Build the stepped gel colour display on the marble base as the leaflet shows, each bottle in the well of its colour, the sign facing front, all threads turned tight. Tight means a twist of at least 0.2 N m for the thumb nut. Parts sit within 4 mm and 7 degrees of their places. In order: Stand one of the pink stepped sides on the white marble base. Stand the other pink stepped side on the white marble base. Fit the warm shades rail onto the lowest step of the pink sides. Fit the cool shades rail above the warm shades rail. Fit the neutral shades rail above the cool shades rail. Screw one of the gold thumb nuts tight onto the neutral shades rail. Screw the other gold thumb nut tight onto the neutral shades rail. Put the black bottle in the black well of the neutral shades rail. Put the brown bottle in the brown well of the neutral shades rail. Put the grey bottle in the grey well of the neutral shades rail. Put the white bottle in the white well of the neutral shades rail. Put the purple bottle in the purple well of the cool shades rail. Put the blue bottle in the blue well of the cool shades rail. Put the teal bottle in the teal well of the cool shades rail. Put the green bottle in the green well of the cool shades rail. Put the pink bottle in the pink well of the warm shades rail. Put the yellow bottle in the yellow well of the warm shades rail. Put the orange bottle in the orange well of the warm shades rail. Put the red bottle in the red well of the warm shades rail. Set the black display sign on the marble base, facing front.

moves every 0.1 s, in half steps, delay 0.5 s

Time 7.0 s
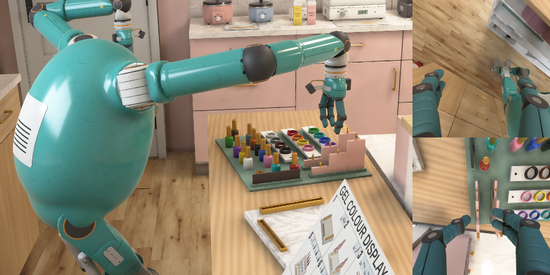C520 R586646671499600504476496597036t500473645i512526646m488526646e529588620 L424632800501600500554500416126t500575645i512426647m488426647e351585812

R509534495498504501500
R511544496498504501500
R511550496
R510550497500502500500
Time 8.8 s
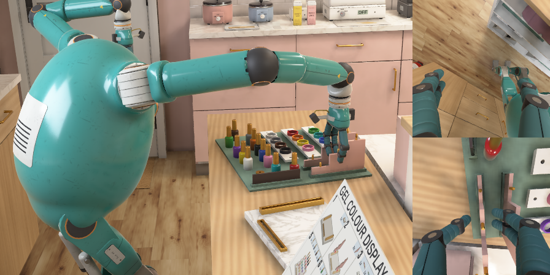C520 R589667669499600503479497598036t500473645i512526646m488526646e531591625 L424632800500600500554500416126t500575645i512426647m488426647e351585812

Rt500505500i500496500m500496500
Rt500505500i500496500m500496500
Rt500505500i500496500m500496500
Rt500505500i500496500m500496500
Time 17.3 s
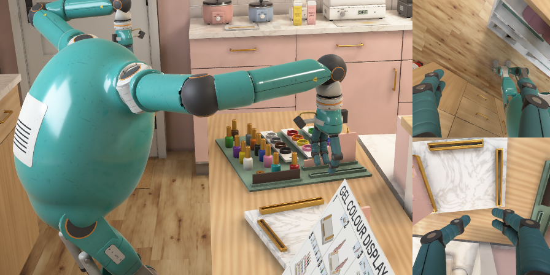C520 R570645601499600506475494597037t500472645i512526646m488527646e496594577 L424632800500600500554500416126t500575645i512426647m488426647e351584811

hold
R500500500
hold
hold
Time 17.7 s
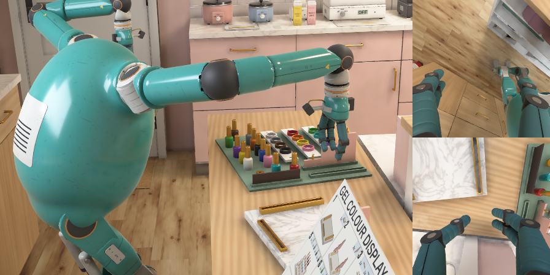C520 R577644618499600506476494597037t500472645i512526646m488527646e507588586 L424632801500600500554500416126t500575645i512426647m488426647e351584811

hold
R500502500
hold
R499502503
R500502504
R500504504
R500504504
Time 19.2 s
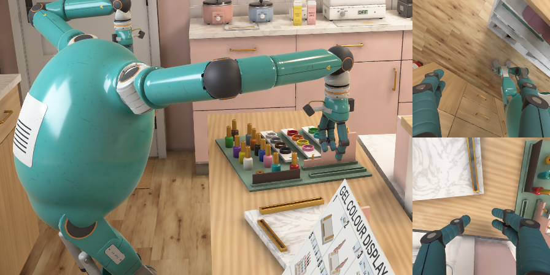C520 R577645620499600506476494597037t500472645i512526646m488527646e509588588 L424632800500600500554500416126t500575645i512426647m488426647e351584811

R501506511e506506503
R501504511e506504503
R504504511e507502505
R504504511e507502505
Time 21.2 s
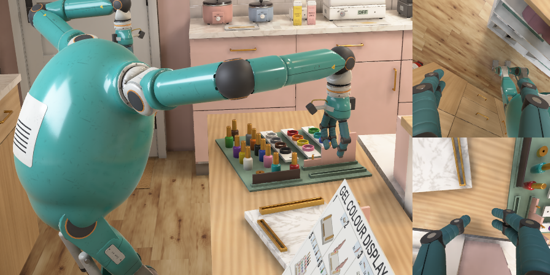C520 R580648631499600506474494596037t500472645i512526646m488527646e515589593 L424632800500600500554500416126t500575645i512426647m488426647e351584811

R501494506e502494503
R500496504499502498500e501496502
R500496504e502496503
R499496503e499494503
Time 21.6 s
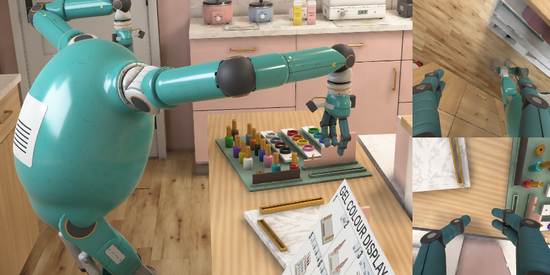C520 R581647633499600505475494597037t500472645i512526646m488527646e516588594 L424632800500600500554500416126t500575645i512426647m488426647e351584811

R500494504e499494503
R498496504
R498496504
R499498503
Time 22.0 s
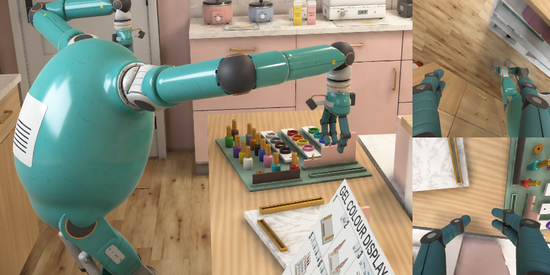C520 R581646634499600505476495597037t500472645i512526646m488527646e516587594 L424632800500600500554500416126t500575645i512426647m488426647e351584811

R499498503501502502500
R499498503
R499498503
hold
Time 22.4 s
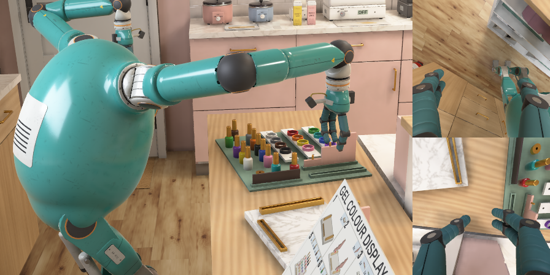C520 R581645635500600505476495597037t500472645i512526646m488527646e516586595 L424632800500600500554500416126t500575645i512426647m488426647e351584811

R498498501
hold
Re498492504
hold
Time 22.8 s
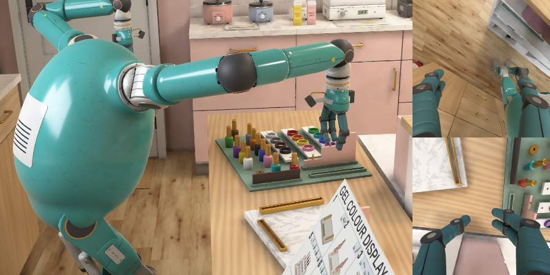C520 R581644635499600505477494597037t500472645i512526646m488527646e516586595 L424632800500600500554500416126t500575645i512426647m488426647e351584811

R501498502
hold
hold
R502498508
R503496521
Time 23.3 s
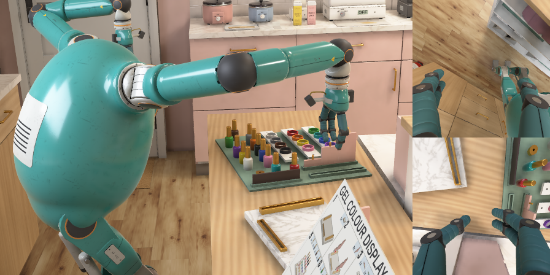C520 R580644635499600505477495597037t500472645i512526646m488527646e516586595 L424632800500600500554500416126t500575645i512426647m488426647e351584811

R508498542
R511502560
R518504589500502500500
R522506612
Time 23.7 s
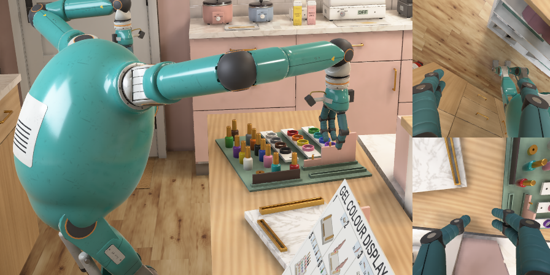C520 R580644636499600505477494597037t500472645i512526646m488527646e516585595 L424632800500600500554500416126t500575645i512426647m488426647e351584811

R525508624499502498500
R525508629499502498500e556512590
R523510618e547508591
R519512598500502500500
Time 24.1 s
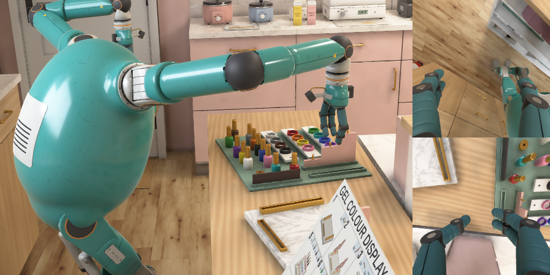C520 R582644646499600505477494597037t500472645i512526646m488527646e521586599 L424632800500600500554500416126t500575645i512426647m488426647e351584811

R511520560
R506522527
R501516506
hold
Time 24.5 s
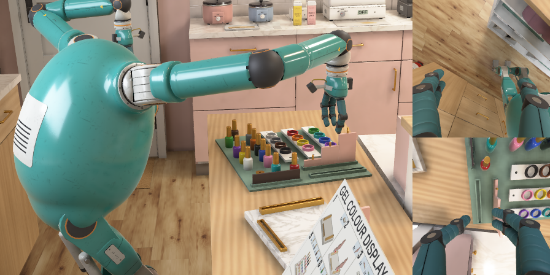C520 R588645673499600504478495598037t500472645i512526646m488527646e533590616 L424632800500600500554500416126t500575645i512426647m488426647e351584811

hold
hold
hold
R501510502t500504500i500496500m500496500
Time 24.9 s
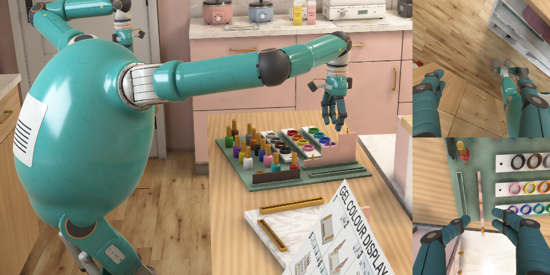C520 R590649684499600504480496598037t500472645i512526646m488527646e538592628 L424632800500600500554500416126t500575645i512426647m488426647e351584811

R501524502
R499540503t500504500i500496500m500496500
R499550503498500501500t500504500i500496500m500496500
R499554503t500504500i500496500m500496500
R500552500t500504500i500496500m500496500
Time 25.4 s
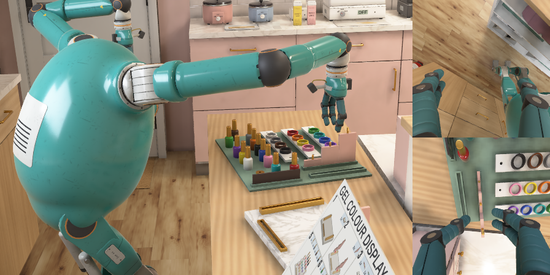C520 R590650684499600504479495598037t500472645i512526646m488527646e538593628 L424632800500600500554500416126t500575645i512426647m488426647e351584811

R500542500t500504500i500496500m500496500
R500530500t500504500i500496500m500496500
R500516500t500504500i500496500m500496500
Rt500504500i500496500m500496500
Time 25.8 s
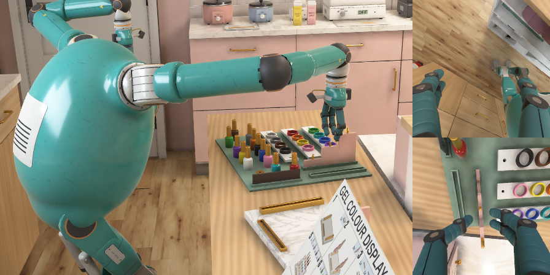C520 R590659685499600504479496598027t500477645i512522646m488522646e539596628 L424632800500600500554500416126t500575645i512426647m488426647e351584811

Rt500504500i500496500m500496500
Rt500504500i500496500m500496500
Rt500504500i500496500m500496500
Rt500504500i500496500m500496500
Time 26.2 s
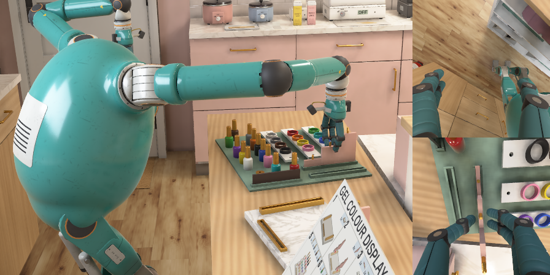C520 R590667685499600503479496598018t500482645i512517646m488517646e540599629 L424632800500600500554500416126t500575645i512426647m488426647e351584811

Rt500504500i500496500m500495500
Rt500499500i500501500m500498500
Rt500507497i500495498m500495498
Rt500515492i500489494m500489494
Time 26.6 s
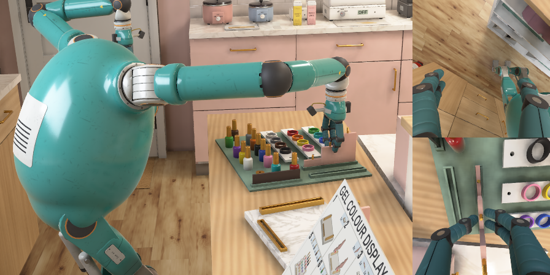C520 R590667685499600503479496598009t500487645i512512646m488513646e540600629 L424632800500600500554500416126t500575645i512426647m488426647e351584811

Rt500522488i500484492m500484492
Rt500520489
hold
Rt500519490
hold
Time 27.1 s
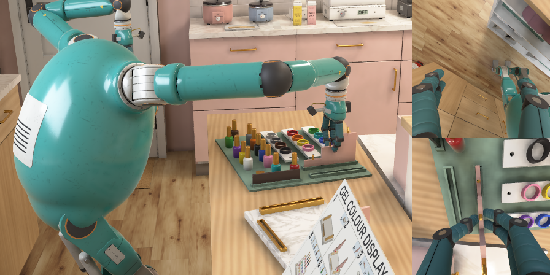C520 R590667685499600503479496598004t500489645i512510646m488510647e540600629 L424632800500600500554500416126t500575645i512426647m488426647e351584811

Ri500485494
hold
R500498500
R500486500
R500472500
R500448491
R500432475e489466481
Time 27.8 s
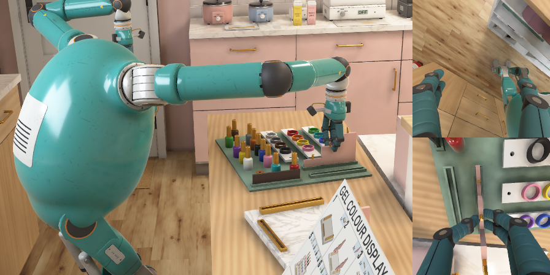C520 R590667685499600503479496598002t500490644i512509646m488509646e540600629 L424632800500600500554500416126t500575645i512426647m488426647e351584811

R502436435500498500500e480464456
R500454394499496498500
R489478371500492500500
R474492365500490500500
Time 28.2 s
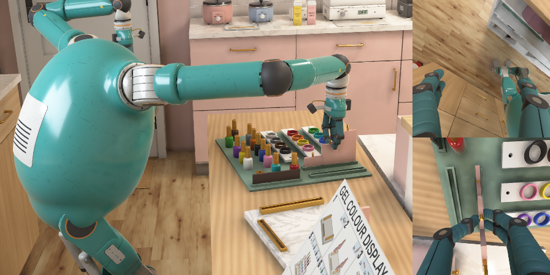C520 R590664685499600503479496598002t500490644i512509646m488509646e540599628 L424632800500600500554500416126t500575645i512426647m488426647e351584811

R459502367500490500500
R448500373500490500500
R440500375498490501500
R435500378499488503500
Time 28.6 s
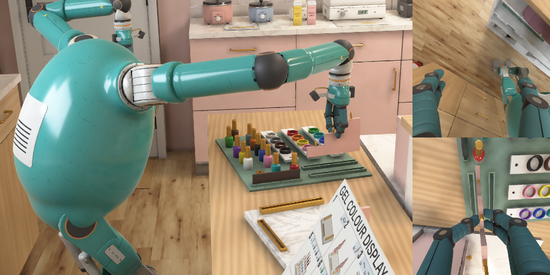C520 R590652672499600503478496597002t500490644i512509646m488509646e535592619 L424632801500600500554500416126t500575645i512426647m488426647e351584811

R433502379501490502500
R433500382500490500500e406472448
R439500392498492501500
R449500410500494500500
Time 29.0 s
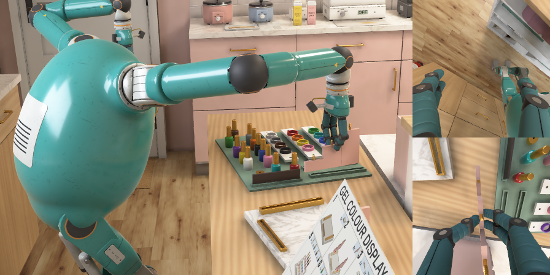C520 R582651643500600504471496596002t500490644i512509646m488509646e521588599 L424632800500600500554500416126t500575645i512426647m488426647e351584811

R464504437
R481506463
R492504486
hold
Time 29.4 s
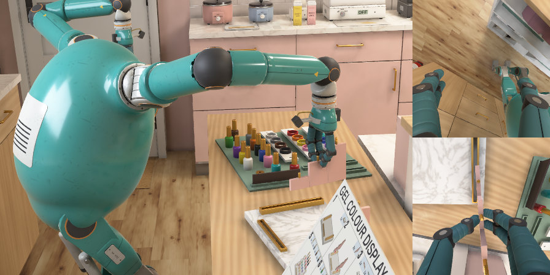C520 R568652617499600504463496593002t500490644i512509646m488509646e501581585 L424632800500600500554500416126t500575645i512426647m488426647e351584811

R500498500
hold
hold
B502504496
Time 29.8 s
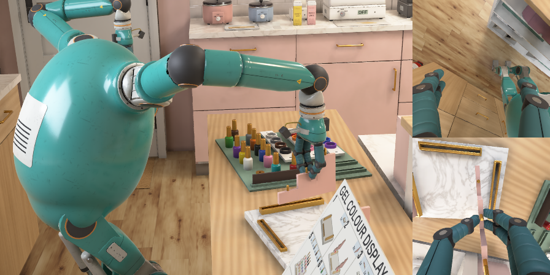C520 R560652602499600504461496592002t500490644i512509646m488509646e490578581 L424632800500600500554500416126t500575645i512426647m488426647e351584811

R500500500 B506512490
B511520484
B515526480
B517530477
B517531475
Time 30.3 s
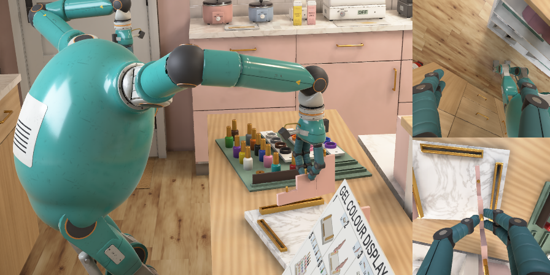C520 R559653602499600504461496592002t500490644i512509646m488509646e489578581 L424632800500600500554500416126t500575645i512426647m488426647e351584811

B516529476
B514524480
B510518485
B506510491
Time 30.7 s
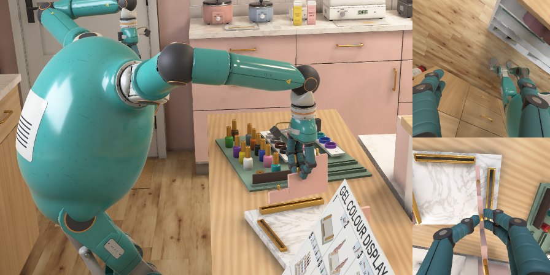C520 R554653605499600504466496594002t500490644i512509646m488509646e484578586 L429632810500600500550500413126t500575645i512426647m488426647e355584823

hold
hold
hold
hold
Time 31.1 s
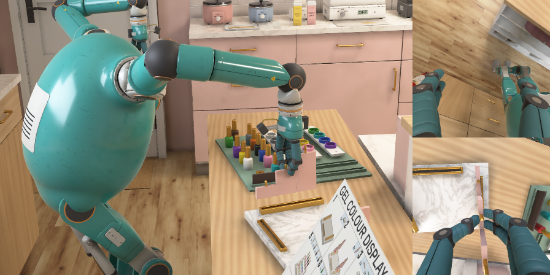C520 R547652610499600504472496596002t500490644i512509646m488509646e476578596 L436632823500600500544500410126t500575645i512426647m488426647e364584841

hold
hold
hold
R500502500
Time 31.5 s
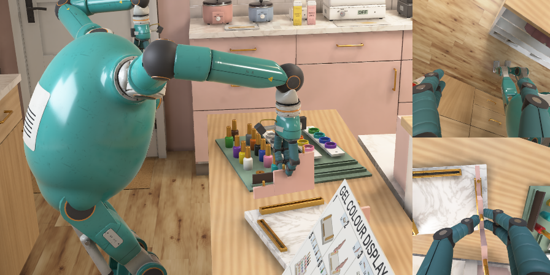C520 R547653609499600504473496596002t500490644i512509646m488509646e474578598 L437632824500600500543500410126t500575645i512426647m488426647e366584844

R500504500
R500514500
R502524499500498500500
R503524501
R500518500
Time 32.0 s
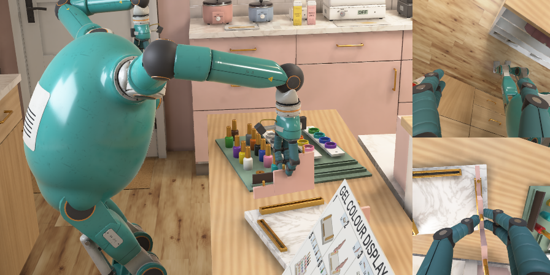C520 R547653610499600504473496596002t500490644i512509646m488509646e475578598 L437632824500600500543500410126t500575645i512426647m488426647e366584844

R498510501
hold
hold
hold
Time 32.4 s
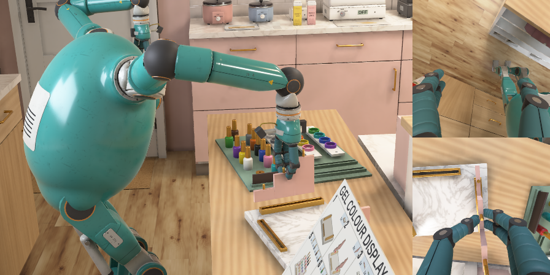C520 R547656610499600504472496596002t500490644i512509646m488509646e475578598 L437632824500600500543500410126t500575645i512426647m488426647e366584844

hold
hold
Ri500485493m500484492
hold
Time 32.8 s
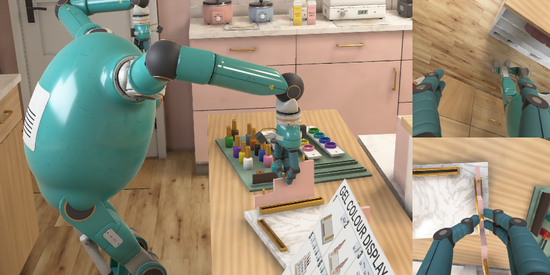C520 R547658610499600504472496596002t500490644i512509646m488509646e476578598 L437632824500600500543500410126t500575645i512426647m488426647e366584844

hold
R503498501
R507498501502500499500
R513500502503500498500
R513500502503500498500
R510498501503500498500
R510498501503500498500
R512500500503500498500
R512500500
R511500503503500498500
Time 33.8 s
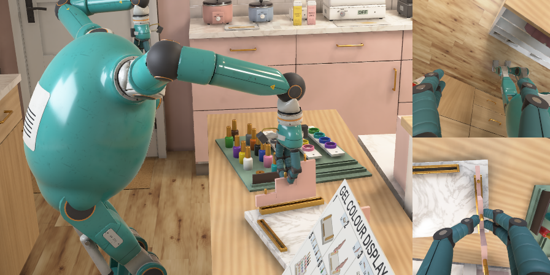C520 R548658610500600505472495596002t500490644i512509646m488509646e477579598 L437632824500600500543500410126t500575645i512426647m488426647e366584844

R508500502
R503504501
R500508500
R497510499
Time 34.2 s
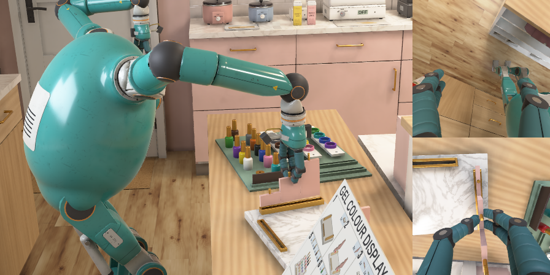C520 R551658610501600508472493596002t500490644i512509646m488509646e478579598 L437632824500600500543500410126t500575645i512426647m488426647e366584844

R497508499
R495508499
R494508497499500503500
R496508498499500505500
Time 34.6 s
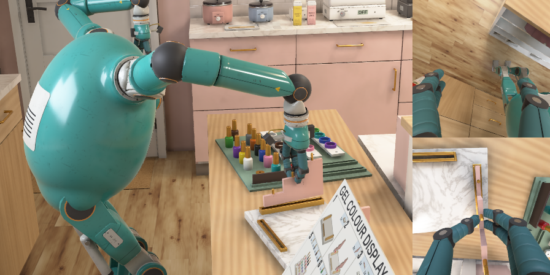C520 R552658611502600509472492596002t500490644i512509646m488509646e479580598 L437632824500600500543500410126t500575645i512426647m488426647e366584844

R503510501499500505500
R504512502499500505500
R504510502
R503508501498500501500
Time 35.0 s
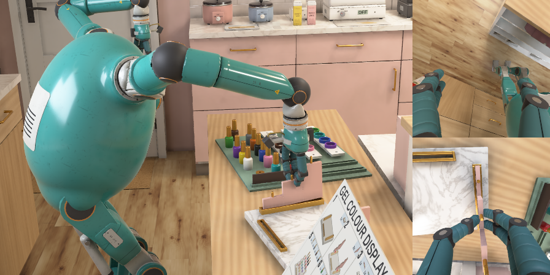C520 R552661610502600509472492596002t500490644i512509646m488509646e479580598 L437632824500600500543500410126t500575645i512426647m488426647e366584844

R503506501
hold
hold
R500504500t500512495i500490496m500489496
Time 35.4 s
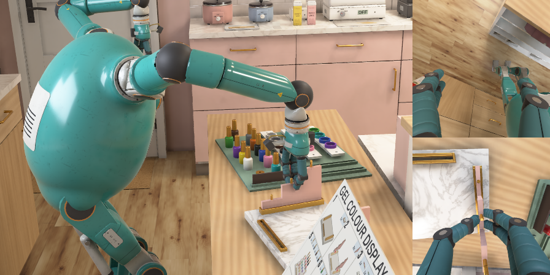C520 R552663610498600508472492596002t500490644i512509646m488509646e482580599 L437632824500600500543500410126t500575645i512426647m488426647e366584844

Rt500503499i500497499m500497499
Rt500499500i500501500m500501500
Rt500498500i500502500m500502500
R500502500t500497500i500503500m500503500
